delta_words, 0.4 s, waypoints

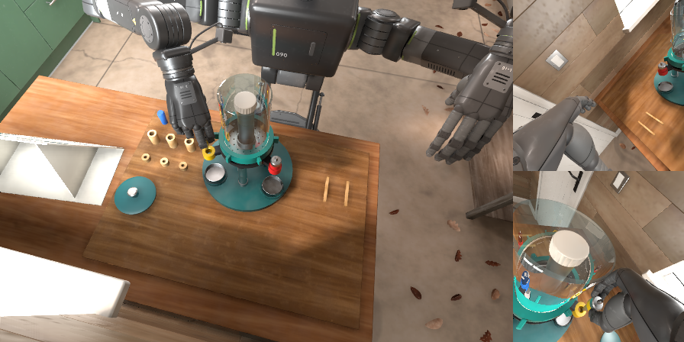R -111 516 352, 0 100 0, 31 0 -95, 18, tips 15 29 124, 24 61 126, 6 63 125, -10 42 56, -22 42 51. L 358 425 310, 0 100 0, 49 0 87, 96, tips 15 22 118, 21 -116 118, 4 -116 119, -12 -117 115, -28 -113 96. Base. Camera 755, 1 89 45, 100 -1 0

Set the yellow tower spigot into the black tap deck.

R down 6 tipaway 0 close 14t502516495i498491497m500494498r501499501l500500500 L left 1 up 1 tipaway 0t500500500m500500500r500501501l500500500 B500500500
